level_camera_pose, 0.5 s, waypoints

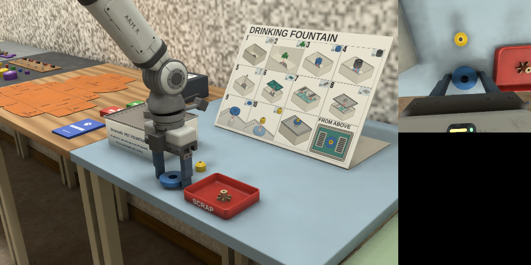R -79 430 834, -1 100 0, 72 1 -70, 72. Camera 444, -2 37 93, 100 6 0
R480608459499600500572501430072

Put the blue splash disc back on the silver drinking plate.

R480607459499600500572501430047
